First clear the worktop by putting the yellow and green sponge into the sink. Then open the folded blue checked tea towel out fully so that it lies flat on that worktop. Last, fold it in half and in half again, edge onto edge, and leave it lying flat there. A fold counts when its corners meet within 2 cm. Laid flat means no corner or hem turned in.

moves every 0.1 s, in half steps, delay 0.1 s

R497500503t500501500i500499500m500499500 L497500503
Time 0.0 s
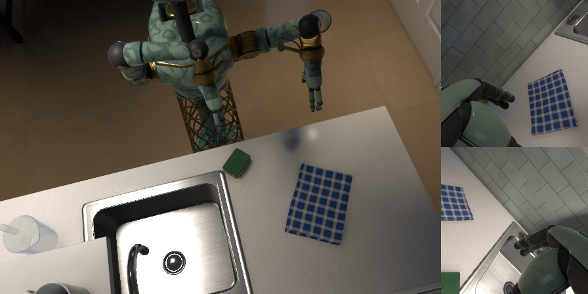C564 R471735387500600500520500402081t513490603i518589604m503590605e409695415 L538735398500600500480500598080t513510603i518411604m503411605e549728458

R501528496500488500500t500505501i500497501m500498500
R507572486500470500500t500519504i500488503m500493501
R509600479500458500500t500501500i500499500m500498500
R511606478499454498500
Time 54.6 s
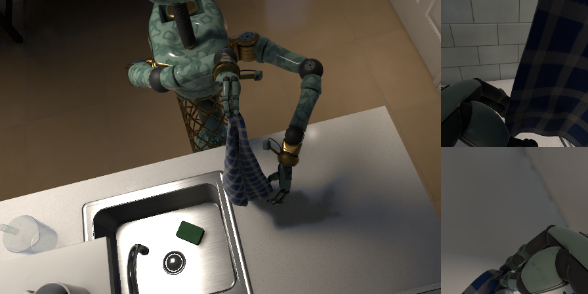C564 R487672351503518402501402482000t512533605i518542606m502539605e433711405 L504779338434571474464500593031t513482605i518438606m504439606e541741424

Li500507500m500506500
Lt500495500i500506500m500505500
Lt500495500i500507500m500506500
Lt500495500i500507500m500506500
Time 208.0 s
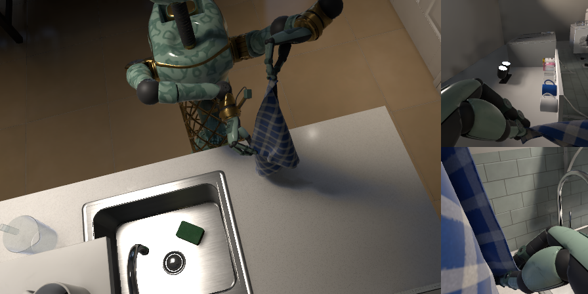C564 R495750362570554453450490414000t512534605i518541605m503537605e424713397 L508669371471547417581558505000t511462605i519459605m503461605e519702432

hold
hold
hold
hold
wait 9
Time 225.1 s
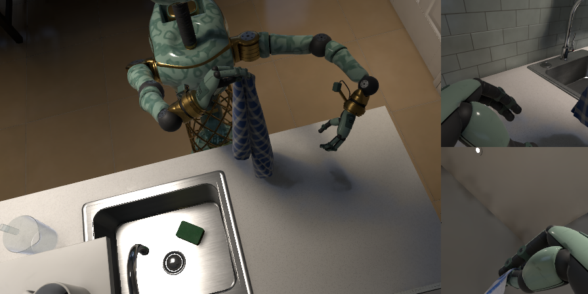C564 R493669374594517529517402505000t510537604i518538604m502541607e425714397 L549767377433574498498500600039t513487604i518434605m504434605e551743449

hold
hold
hold
hold
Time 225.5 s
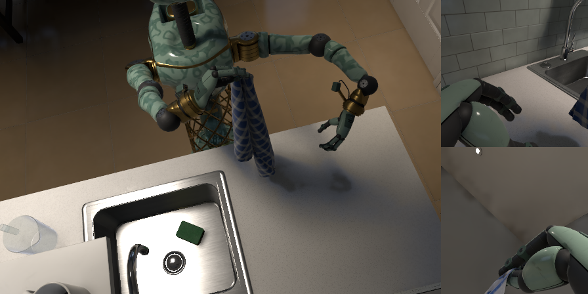C564 R492669374594517529516401505000t510537604i518538604m502541607e425714397 L548767377433574498498501600039t513487604i518434605m504434605e551743449

L497500505
hold
L495500505
hold
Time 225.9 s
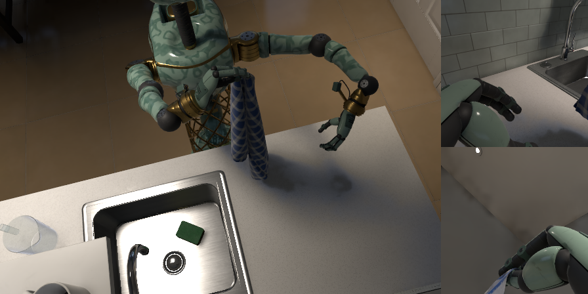C564 R493669374594517529516401505000t510537604i518538604m502541607e425714397 L549767377433574498498501600039t513487604i518434605m504434605e551743449

hold
hold
hold
hold
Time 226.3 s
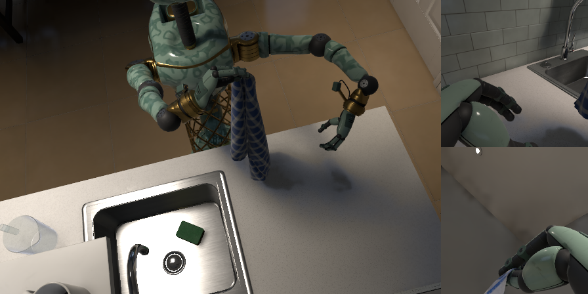C564 R492669374594517529516401505000t510537604i518539604m502541607e425714397 L549767378433574498498501600039t513487604i518434605m504434605e551743449

hold
hold
hold
hold
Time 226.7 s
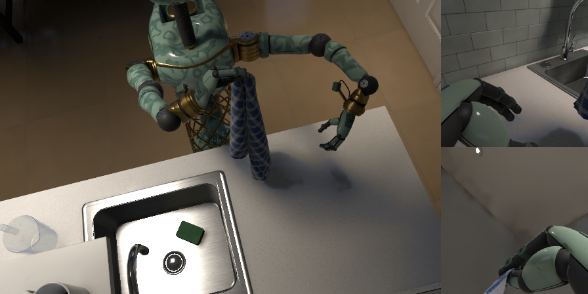C564 R493669374594517529516401505000t510536604i518538604m502541607e425714397 L549767378433574498498501600039t513487604i518434605m504434605e551743449

hold
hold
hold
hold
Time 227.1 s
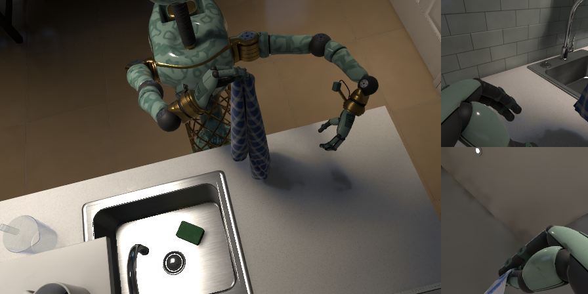C564 R492669374594517529516401505000t510536604i518538604m502541607e425714397 L549767378433574498498501600039t513487604i518434605m504434605e551743449

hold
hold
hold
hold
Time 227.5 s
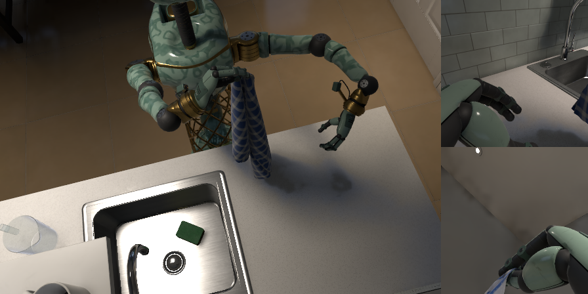C564 R492669374594517529516401505000t510536604i518538604m502541607e425714397 L549767378433574498498501600039t513487604i518434605m504434605e551743449

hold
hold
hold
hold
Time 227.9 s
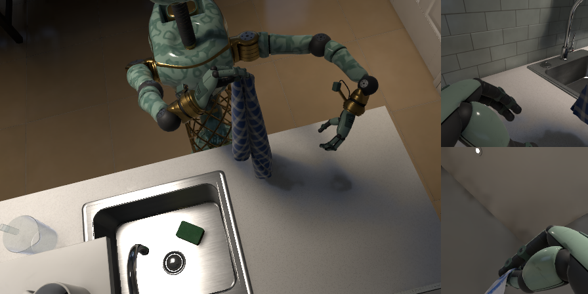C564 R492669374594517529516401505000t510536604i518538604m502541607e425714397 L549767378433574498498501600039t513487604i518434605m504434605e551743449

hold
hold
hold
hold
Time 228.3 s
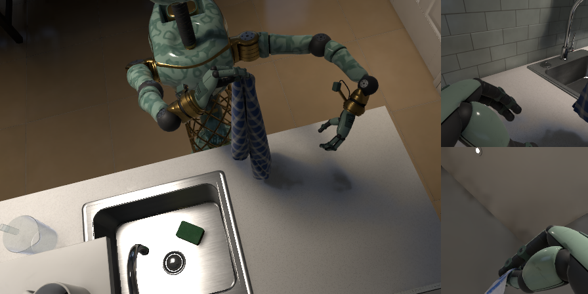C564 R493669374594517529516401505000t510536604i518538604m502541607e425714397 L549767378433574498498501600039t513487604i518434605m504434605e551743449

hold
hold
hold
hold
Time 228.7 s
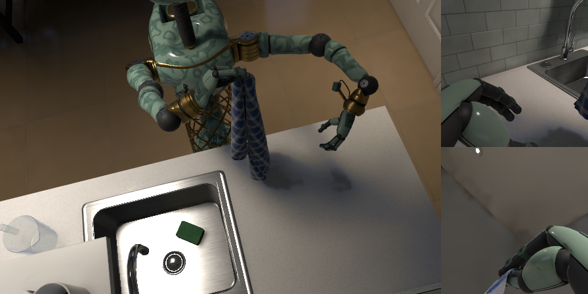C564 R492669374594517529516401505000t510536604i518538604m502541607e425714397 L549767378433574498498501600039t513487604i518434605m504434605e551743449

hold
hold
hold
R489506511504492493500e485504490 L481504497501512502500t500496500i500503500m500503500
R485506514509486485500e474508480 L464508489502524506500t500495500i500505500m500505500
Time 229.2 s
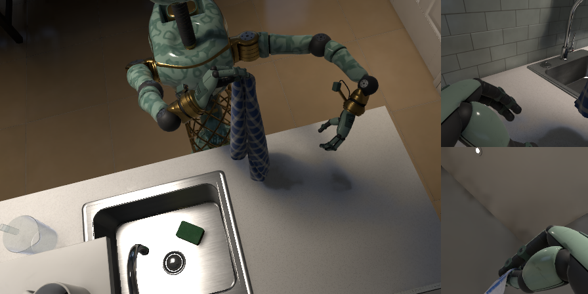C564 R493669374594516530516401505000t510536604i518538604m502541607e425714397 L548767378433574499499501600039t513487604i518435605m504434605e551743449

R481506513509484481500e480516480 L459508484502528506500t500499500i499500500m499500500
R481506513511484480500e493518483 L459508484502526506500t501492499i500504499m500502499
R483504515512482482500e503522489 L460508488502526506500t500499500i500502500m500502500
R486504518510482483500 L460508490500526506500t501491498i500507499m500504499
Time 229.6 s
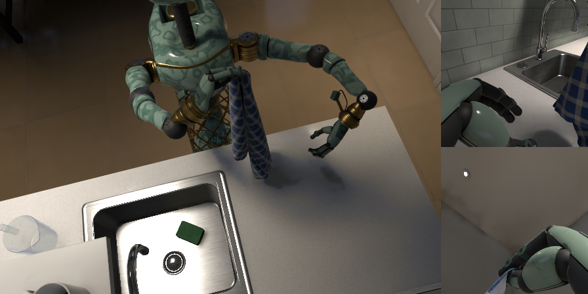C564 R490669376591500542502400498000t510536604i518538604m502541607e418716393 L540769374431571514520499598030t513481604i518438605m503437605e549743438

R486504518509482481500 L459508494500526506500t500502501i500500501m500501501
R484504517509482481500 L460510496501524504500t500493499i500504500m500502500
R484506517510482483500 L462508498501518502500t499504501i500498501m500500501
R484506517510482483500 L463508500501514502500i500498500
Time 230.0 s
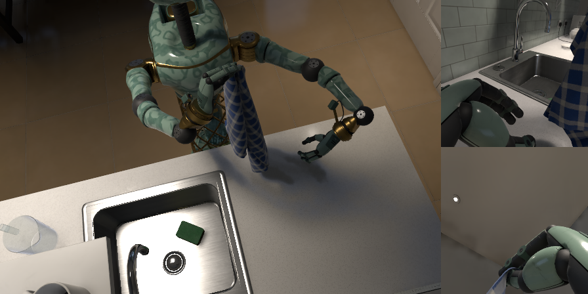C564 R488669378583485553489401490000t510536604i518538604m502541607e419721390 L533771371432568528538500593023t513477604i518442605m503440605e543744427

R484504517511484480500 L464508505501512504500m500499500
R486504516511484480500 L467510507501510504500
R486504516510482483500 L467510507502510501500
R485504514508484483500 L467510507502510501500
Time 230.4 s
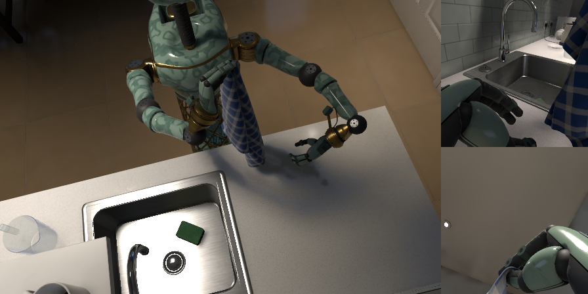C564 R485669381573469561477405479000t510536604i518538604m502541607e421725389 L527773371433566535546500589029t512481604i518439605m503439605e541746424

R489504511506490490500 L467510507501510504500
L467510507501510504500
L475506507
hold
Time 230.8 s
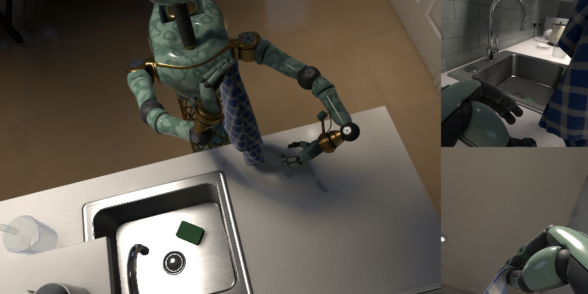C564 R484669381567463564473407474000t510536604i518538604m502541607e423727389 L521776371434564541553500585029t512481604i518439605m503439605e540747422

hold
L496498507
hold
R493502506
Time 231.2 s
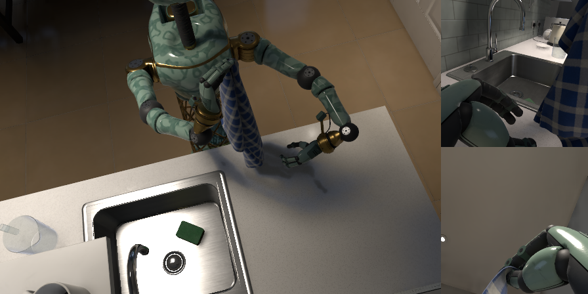C564 R484669382567463564473407474000t510536604i518538604m502541607e423727389 L521776371434564540553500585029t512481604i518439605m503439605e540747422

hold
hold
Ri497484491
hold
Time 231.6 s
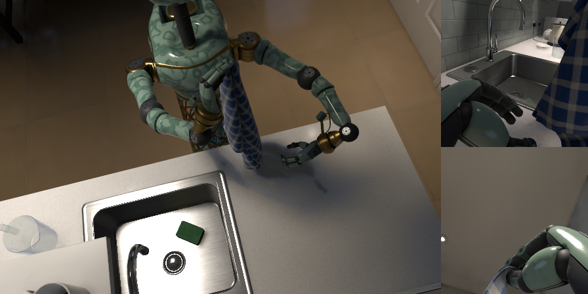C564 R484669381567463565473407474000t510536604i518538604m502541607e423727389 L521776371434564540553500585029t512481604i518439605m503439605e540747422

hold
hold
hold
hold
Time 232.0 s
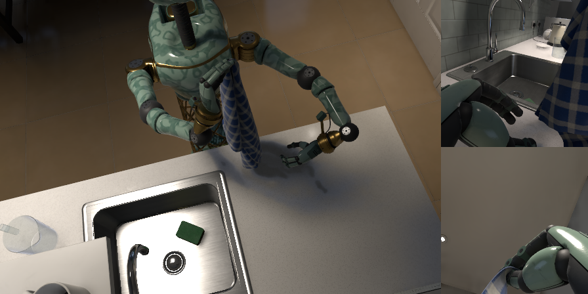C564 R484669381567463564473407474000t510536604i518538604m502541607e423727389 L521776371434564540553500585029t512481604i518439605m503439605e540747422

hold
hold
hold
hold
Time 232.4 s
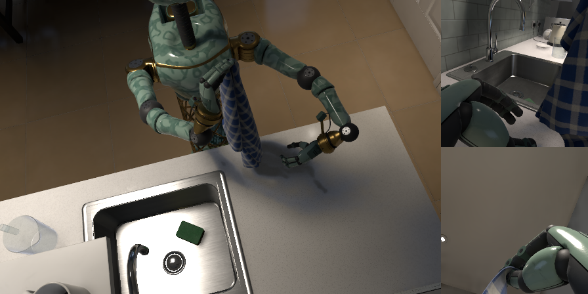C564 R484669381567463564473407474000t510536604i518537604m502541607e423727389 L521776371434564540553500585029t512481604i518439605m503439605e540747422

hold
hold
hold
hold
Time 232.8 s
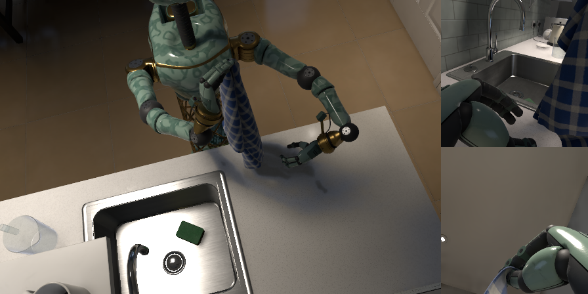C564 R484669381567463564473407474000t510536604i518537604m502541607e423727389 L521776371434564540553500585029t512481604i518439605m503439605e540747422

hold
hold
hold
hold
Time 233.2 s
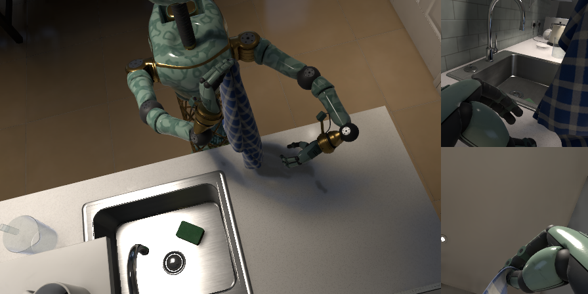C564 R484669381567463564473407474000t510536604i518537604m502541607e423727389 L521776371434564540553500585029t512481604i518439605m503439605e540747422

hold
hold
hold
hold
